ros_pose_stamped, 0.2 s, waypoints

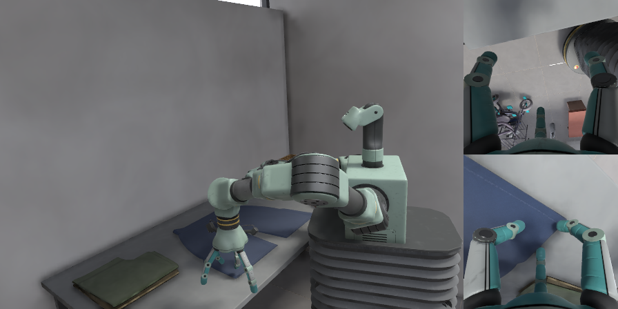R 497 142 827, 0 0 -100, 31 95 0, 60, tips 0 -38 146, 33 19 147, -33 19 147. L 384 402 951, 0 0 -100, 0 -100 0, 142, tips 0 82 147, 71 -41 147, -71 -41 147. Base. Camera 53 1156 1492, 37 -90 -24, -93 -36 -8
right_pose: {position: {x: 0.4969, y: 0.1425, z: 0.8273}, orientation: {x: -0.155, y: -0.988, z: -0.001, w: 0.000}}
right_gripper: {position: 0.0598}
right_thumb: {thumb_x: 0.0000, thumb_y: -0.0379, thumb_z: 0.1464}
right_index: {index_x: 0.0325, index_y: 0.0190, index_z: 0.1465}
right_middle: {middle_x: -0.0330, middle_y: 0.0191, middle_z: 0.1467}
left_pose: {position: {x: 0.3840, y: 0.4019, z: 0.9515}, orientation: {x: 1.000, y: 0.000, z: -0.001, w: 0.001}}
left_gripper: {position: 0.1421}
left_thumb: {thumb_x: 0.0000, thumb_y: 0.0820, thumb_z: 0.1466}
left_index: {index_x: 0.0711, index_y: -0.0410, index_z: 0.1465}
left_middle: {middle_x: -0.0711, middle_y: -0.0410, middle_z: 0.1465}
base: {forward: 0.0000, left: 0.0000, turn_left: 0.000}

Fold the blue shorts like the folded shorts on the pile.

right_pose: {position: {x: 0.4969, y: 0.1425, z: 0.8193}, orientation: {x: -0.148, y: -0.989, z: -0.001, w: 0.000}}
right_gripper: {position: 0.0600}
right_thumb: {thumb_x: 0.0000, thumb_y: -0.0382, thumb_z: 0.1464}
right_index: {index_x: 0.0333, index_y: 0.0194, index_z: 0.1468}
right_middle: {middle_x: -0.0333, middle_y: 0.0194, middle_z: 0.1467}
left_pose: {position: {x: 0.3839, y: 0.4015, z: 0.9518}, orientation: {x: 1.000, y: 0.000, z: 0.000, w: 0.000}}
base: {forward: -0.0001, left: -0.0001, turn_left: 0.000}
